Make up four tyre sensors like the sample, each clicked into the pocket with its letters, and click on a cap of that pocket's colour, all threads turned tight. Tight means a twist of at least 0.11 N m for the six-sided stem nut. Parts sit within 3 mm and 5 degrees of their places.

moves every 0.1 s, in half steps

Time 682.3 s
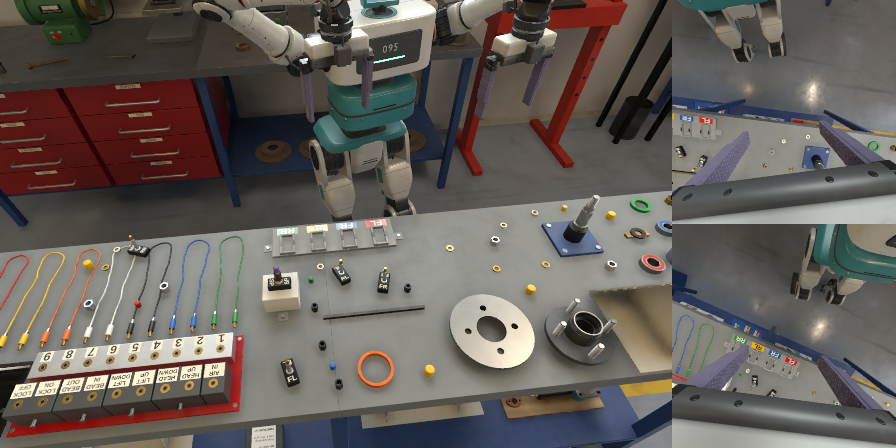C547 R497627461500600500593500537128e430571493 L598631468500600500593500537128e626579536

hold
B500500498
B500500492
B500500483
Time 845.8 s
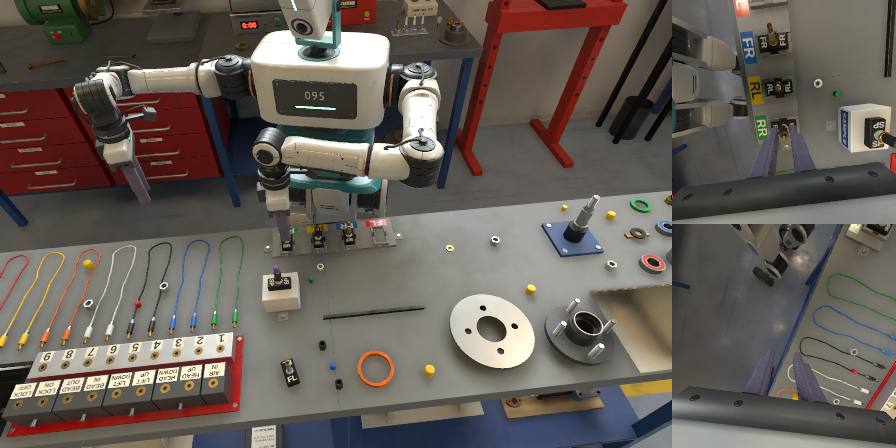C547 R375665435500600500533500406034e350624501 L463686418500600500513500401021e537623409

L500500500500494500500
L500500500500456500500
L500500500500416500500
L500500500500398500500
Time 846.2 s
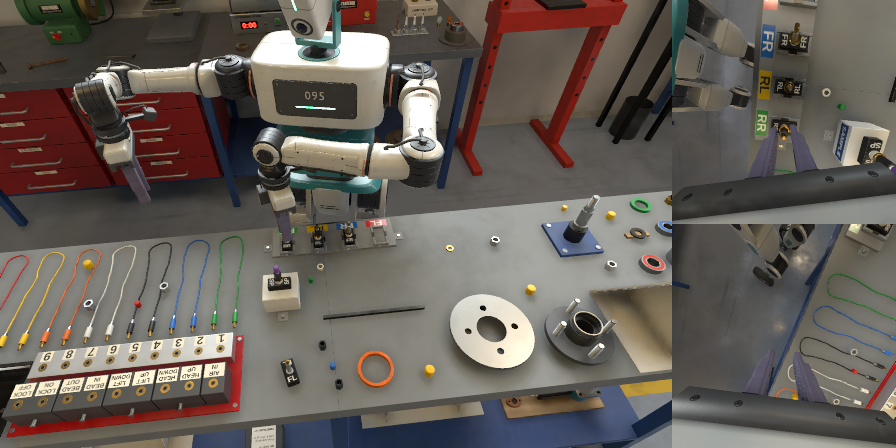C547 R375665435500600500533500406034e350624501 L463686418500600500544500410023e537623409

L500500500500394500500
L500500500500394500500
L500500500500394500500
L500500500500394500500
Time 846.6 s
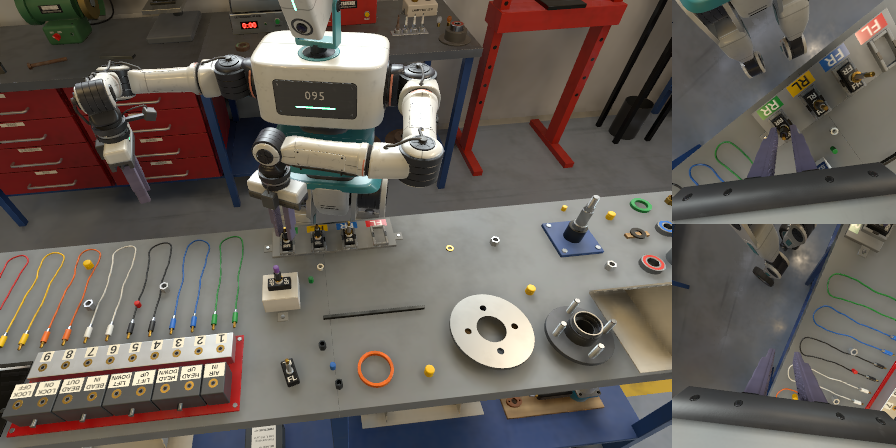C547 R375665435500600500533500406034e350624501 L463686418500600500592500460023e537622409

L500500500500394500500
L500500500500394500500
L500500500500394500500
L499500502500394500500
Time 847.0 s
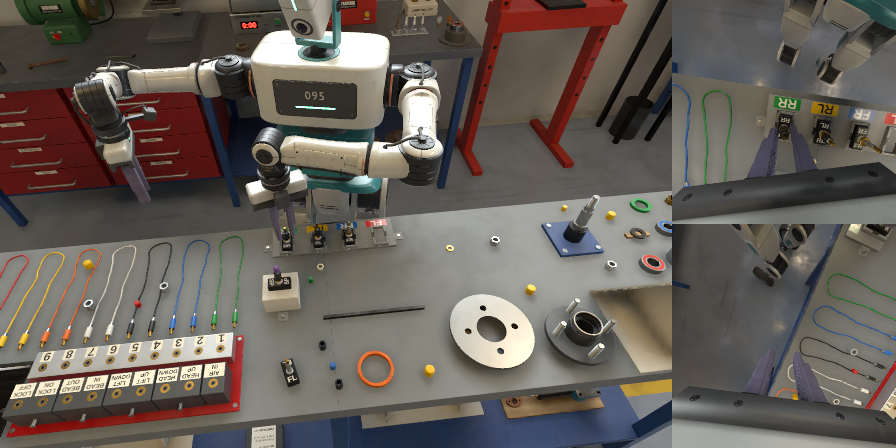C547 R375665435500600500533500406034e350624501 L463686418501600500588500548023e537622409

L499500502500394500500
L500500500500394500500
L501500498499394502500
L501500498499394502500
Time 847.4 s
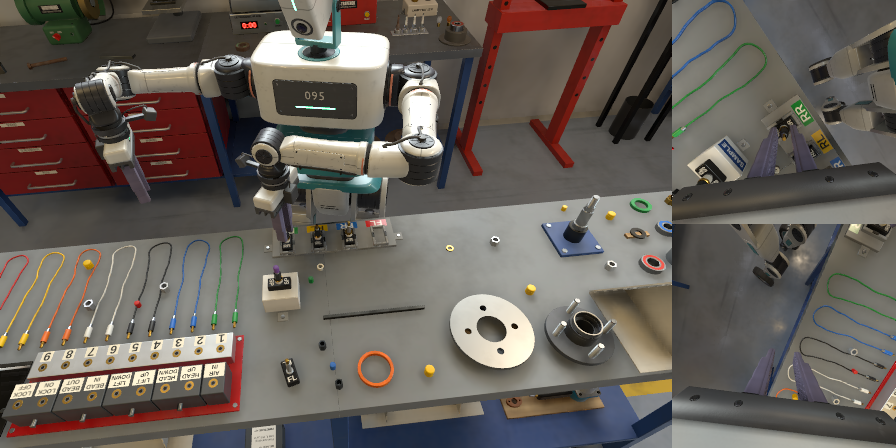C547 R375665435500600500533500406034e350624501 L463686418500600500526500597023e537621409

L500500500500394500500
L500500500500394500500
L502500501500396500500e503492500
L502500501500394500500
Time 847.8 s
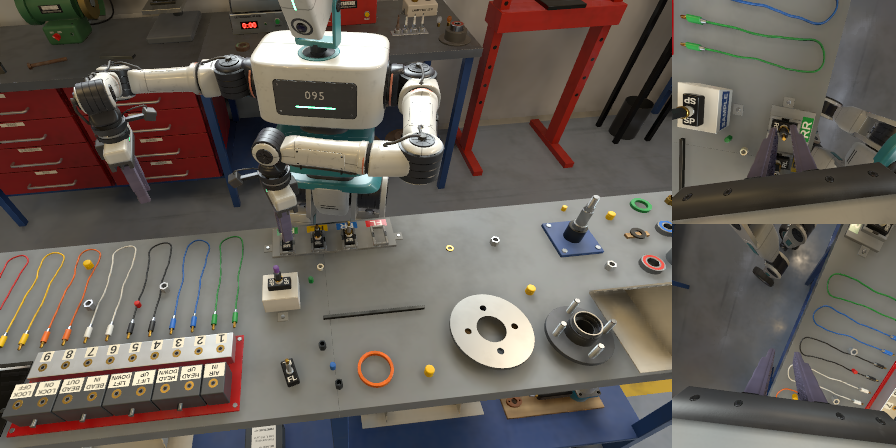C547 R375665435500600500533500406034e350623501 L463686418500600500449500586023e537620409

L500500500500394500500
L497502500500394500500
L498500499500394500500
L500500500500394500500
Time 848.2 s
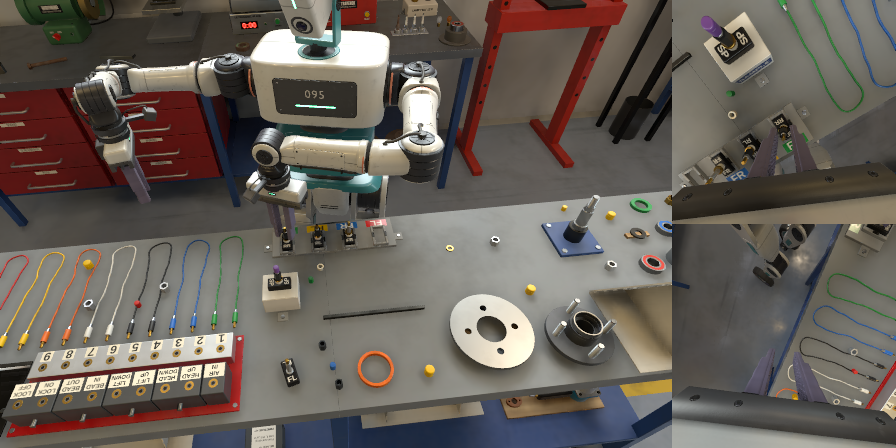C547 R375666435500600500533500406034e350623501 L462686418500600500402500522023e537619409

L500500500500394500500
L500500500500394500500
L500500500500402500500e502486501
L502500501500440500500
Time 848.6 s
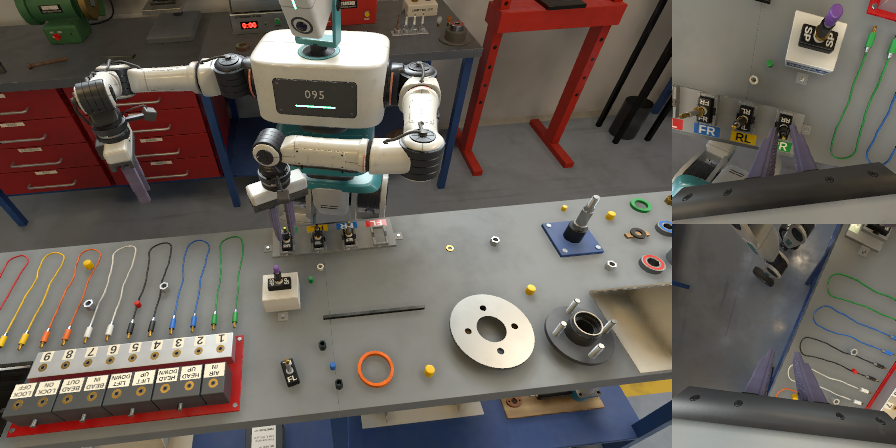C547 R375665435500600500533500406034e350623501 L462686418500600500411500454023e537618409

L500498500500480500500
hold
L500500500500500500477
hold
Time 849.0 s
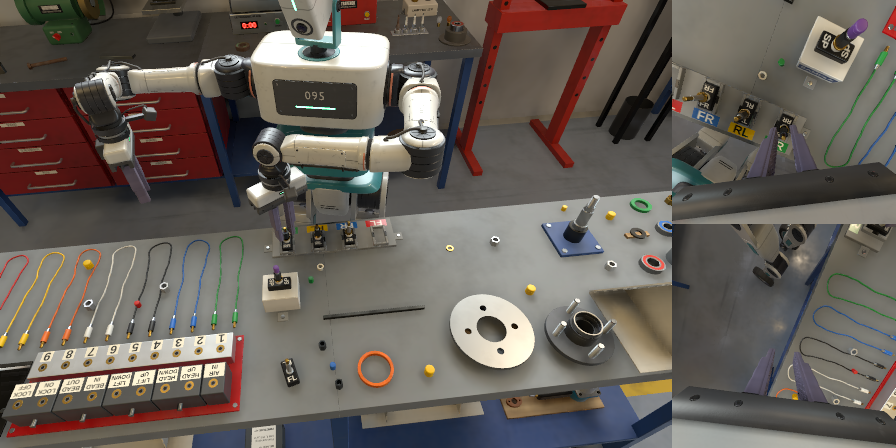C547 R375665435500600500533500406034e350624501 L463686418500600500421500439023e537617409

hold
hold
L500500500500508500500
L500500500500546500500
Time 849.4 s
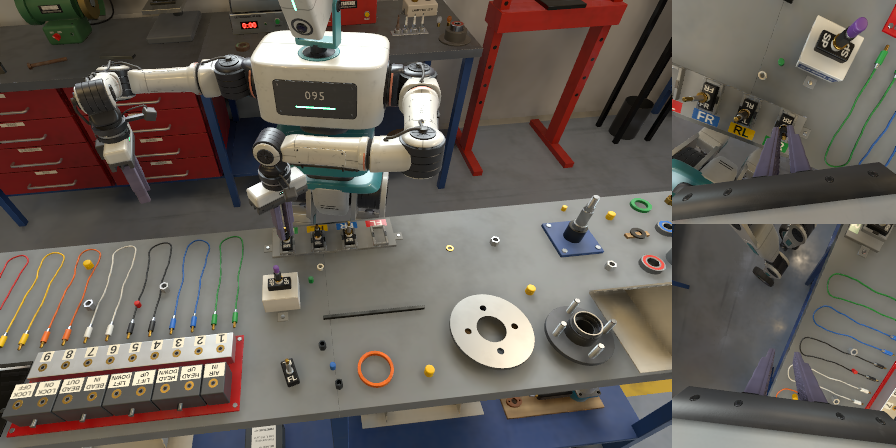C547 R375665435500600500533500406034e350624501 L463686419500600500419500441013e537617409

L500500500500586500500
L500500500500602500500
L500500500500606500500
L500500500500606500500
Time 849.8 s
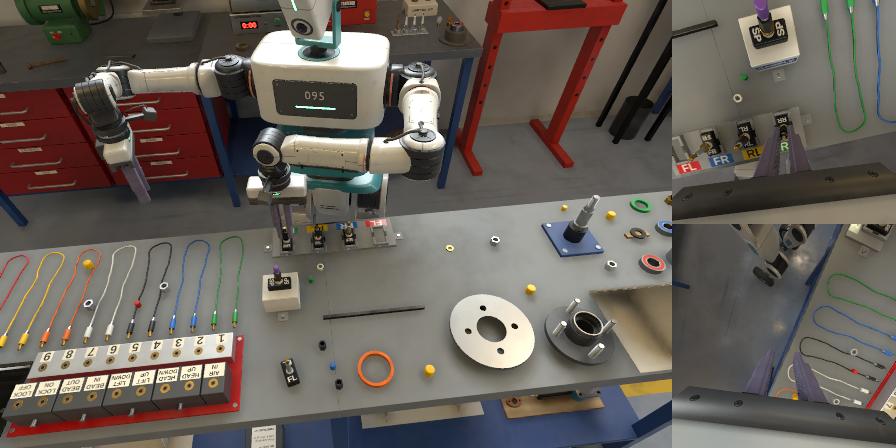C547 R375665435500600500533500406034e350624501 L463686419500600500400500498013e537619409

L500500500500606500500
L500500500500606500500
L500500500500606500500
L500500500500608500500
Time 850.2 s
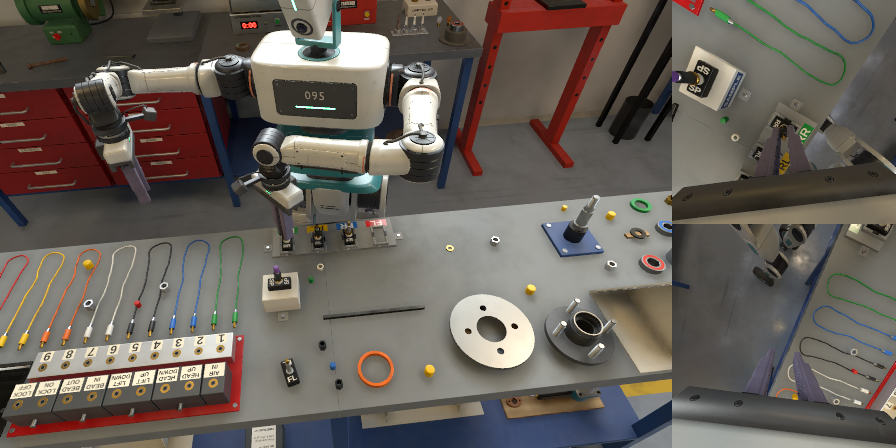C547 R375665435500600500533500406034e350624501 L463686419500600500437500578013e537620409

L498500499500608500500
L498500499500606500500
L500500500499606502500
L500500500499606502500
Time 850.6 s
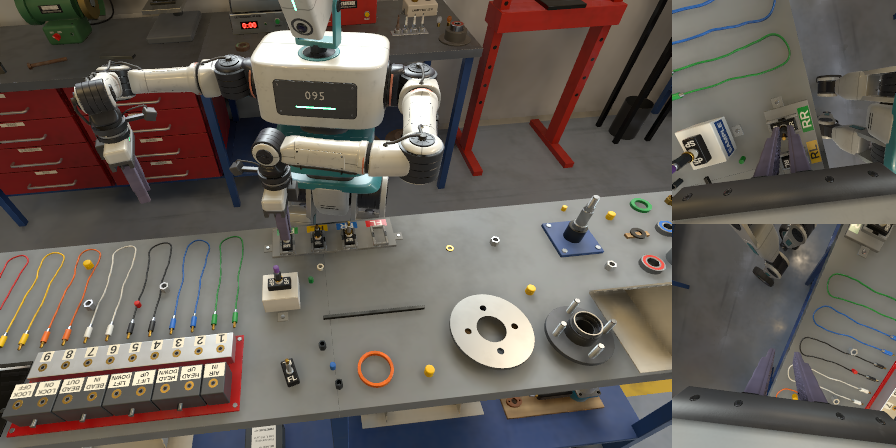C547 R376665435500600500533500406034e350624501 L463686418500600500503500600013e537621409

L499500502500606500500
L499500502500606500500
L499500502500608500500
L499500502500608500500
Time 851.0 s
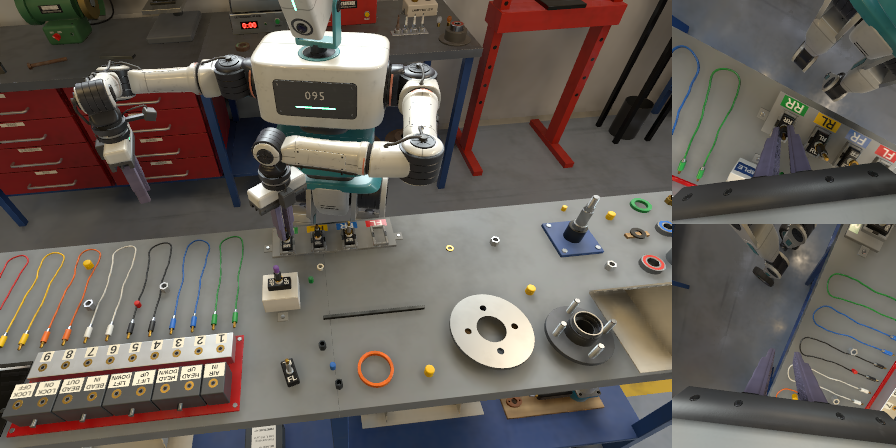C547 R376665435500600500533500406034e350624501 L463686418500600500575500567013e537621409

L499500502500606500500
L499500502500606500500
L499500502500608500500
L499500502500608500500
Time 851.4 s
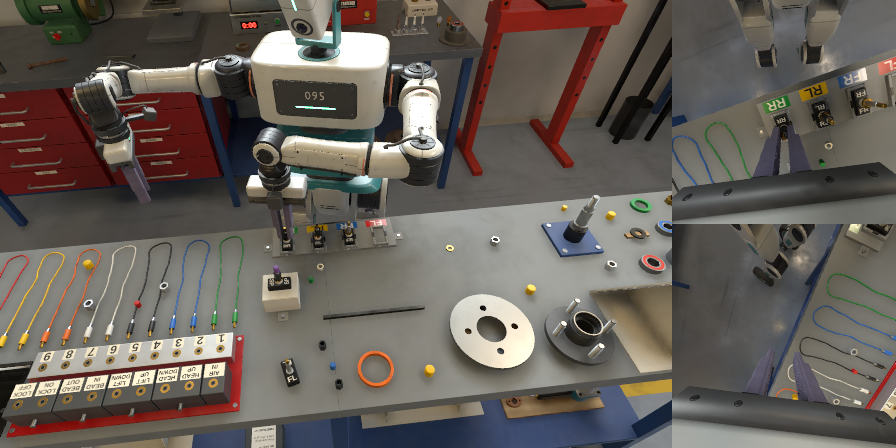C547 R376665435500600500533500406034e350624501 L463686418500600499598500482013e537622409

L500500500501608498500
L500500500501608498500
L500500500500600500500
L500500500500564500500
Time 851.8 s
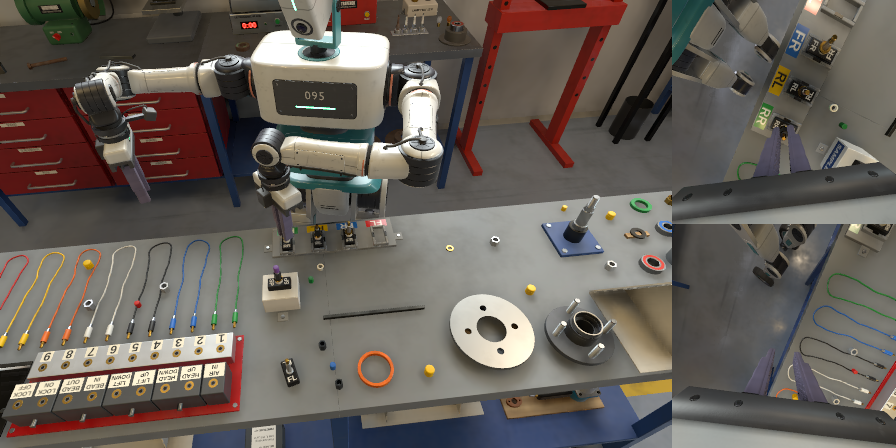C547 R375665435500600500533500406034e350624501 L463686418500600500557500418014e537622409

L500500500500524500500
hold
hold
L500500500500502500511
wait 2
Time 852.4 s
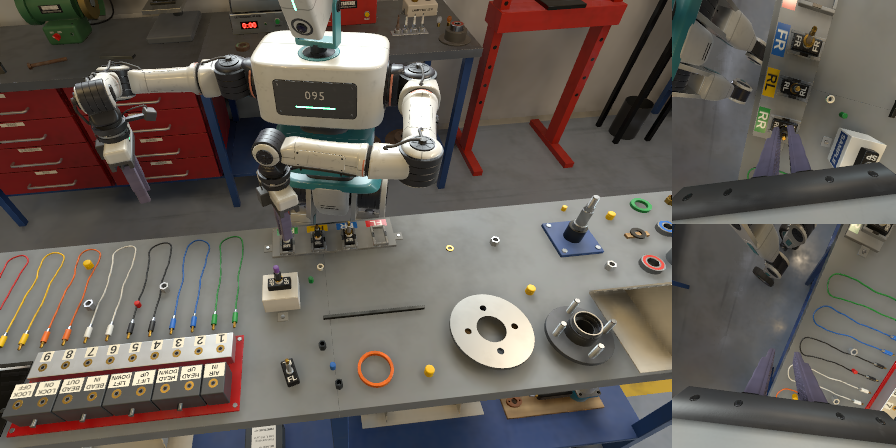C547 R375665435500600500533500406034e350624501 L463686418500600500549500413014e537622409

hold
hold
hold
L500486500500496500500
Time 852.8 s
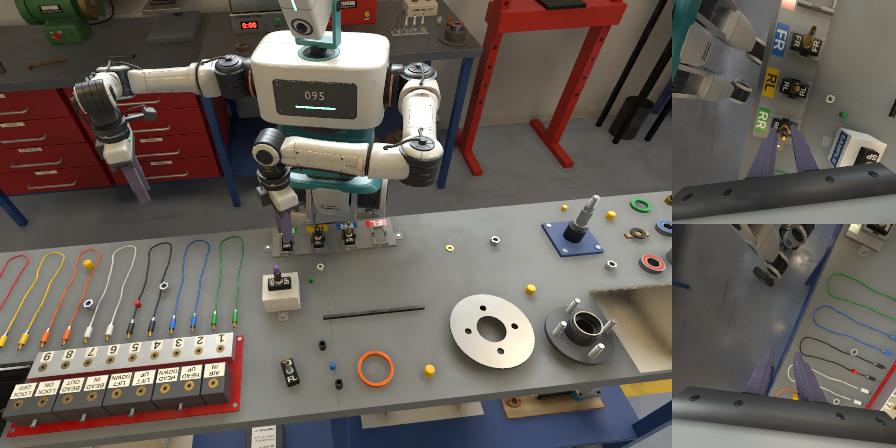C547 R375665435500600500533500406034e350624501 L463686418500600500548500412025e537622409

L502460501500490500500
L516442500500478500504
L542438498500464500500
L568452496500456500500
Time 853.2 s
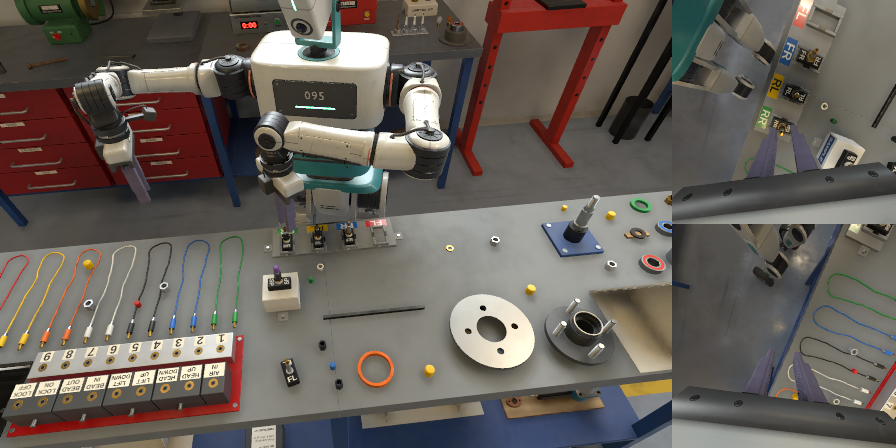C547 R375666435500600500533500406034e350624501 L465677419500600500559500419025e541617409

L588480496500456500500
L601500496501456498500
L603506496501454498500
L603506496501454498500
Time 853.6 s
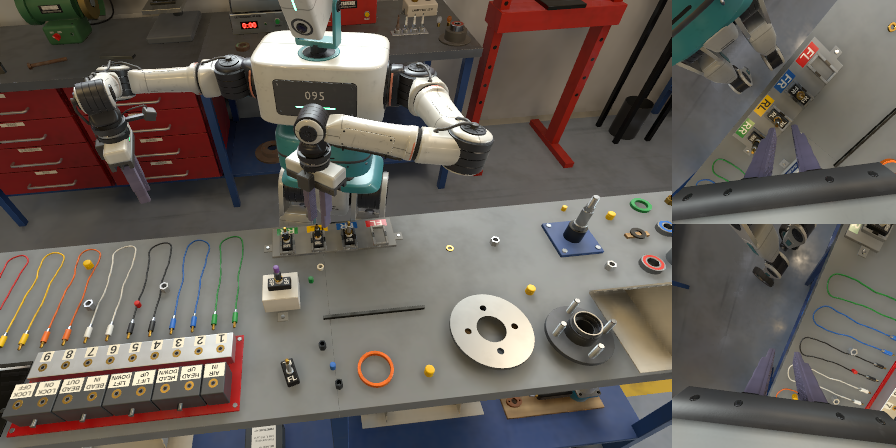C547 R375665435500600500533500406034e350624501 L485673417500600499582500443029e562616410

L605506497501454498500
L605508497501454498500e604504540
L603508496501454498500e602502549
L603506496501456498500e597502558
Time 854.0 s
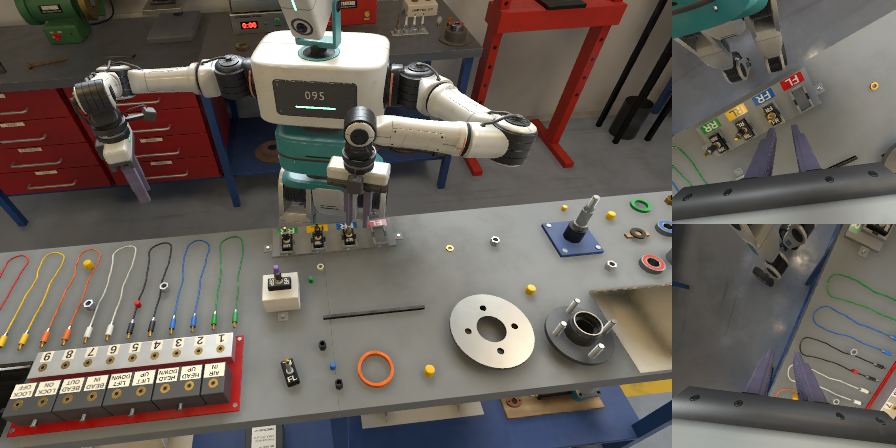C547 R376665435500600500533500406034e350623501 L510675416499600499598501480029e585618419

L603506496501456498500
L605506494501454498500
L605506494501454498500
L603506496501456498500
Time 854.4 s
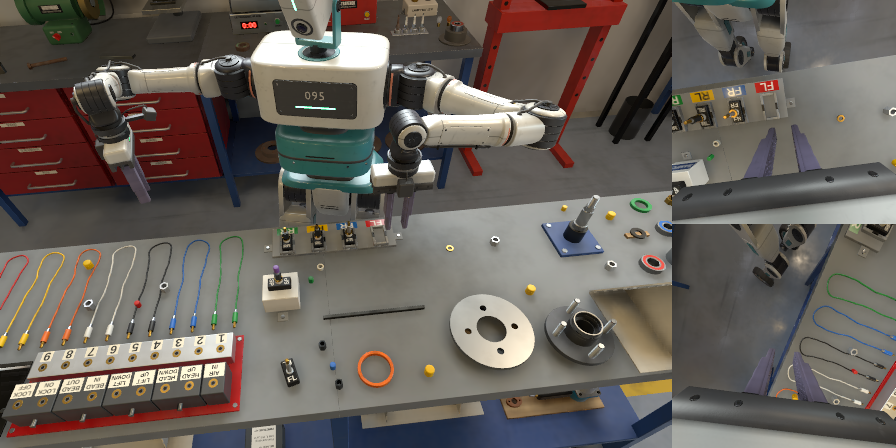C547 R376665435500600500533500406034e350624501 L533676415499600500599501515029e605620435

L602506498500456497500
L602506500500454497500
L602506508501454498500
L601506515500454500500
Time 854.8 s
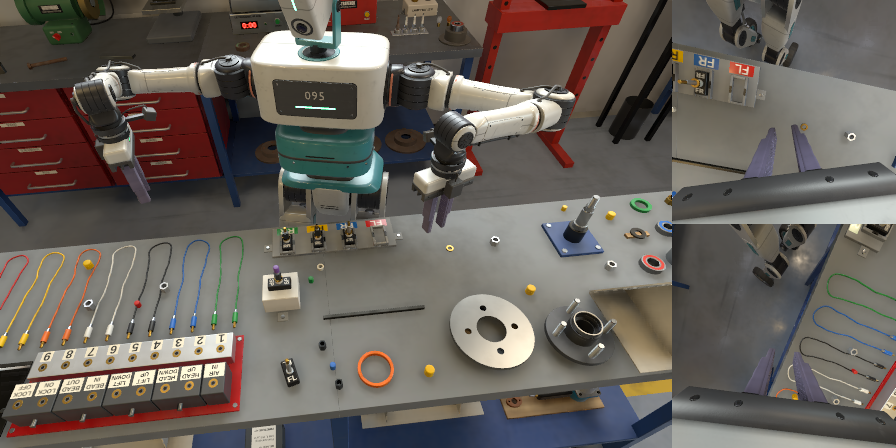C547 R375665435500600500533500406034e350624501 L553677415500600500590500544029e618622456

L599506524498454499500
L599506531500456497500
L598506535501456498500
L598506535501454498500e508506599
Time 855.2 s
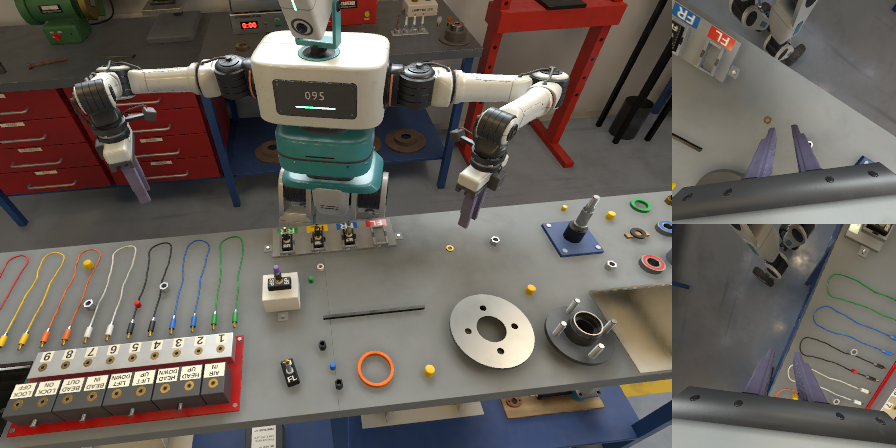C547 R375665435500600500533500406034e350624501 L575678420500600500570501572029e624623480

L598506535501454498500e500510592
Re500496500 L596506537501456498500e493510585
L598504535501456498500e491504578
L598506535500454500500e486504568
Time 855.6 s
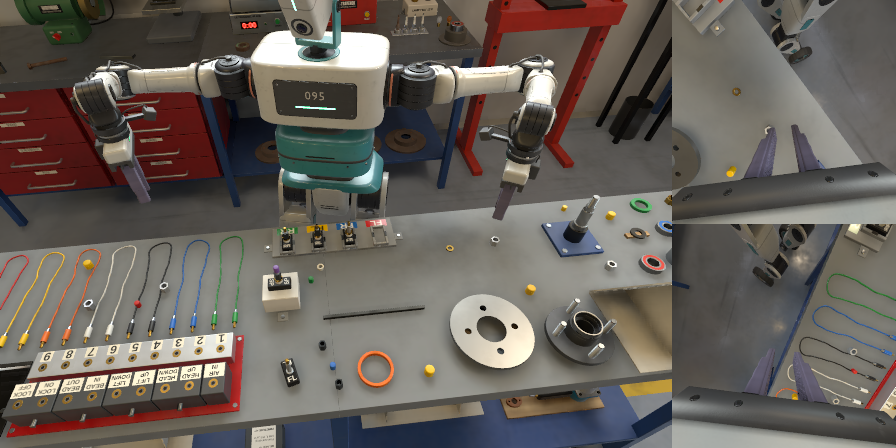C547 R376665435500600500533500406034e350623501 L600680429499600500537500593029e623625499

L596506537501454498500e486506558
L598506535500454497500
L598506535500456497500
L598506535501456498500
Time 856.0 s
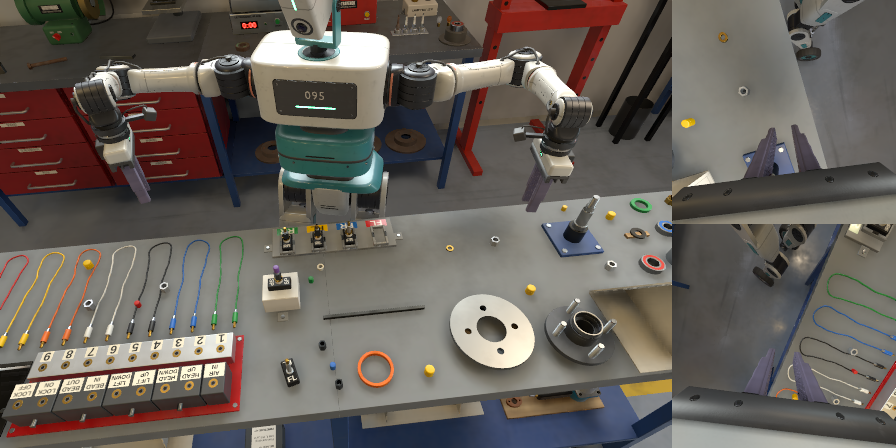C547 R375665435500600500533500406034e350623501 L621681437499600500503500600029e620625511

L596506534501454498500e491502524
L596508534500454497500e494506513
L596510534500454497500e496500512
L584520529498460499500e497498507
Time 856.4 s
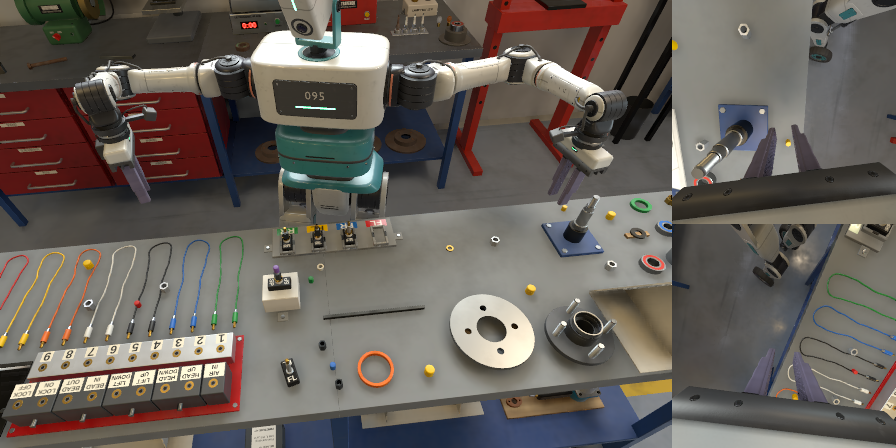C547 R375665435500600500533500406034e350623501 L642683445500600500468500595029e619625515

L559538522500468500500e499506502
L534542512501480498500
L513526503500490497500
L501510498
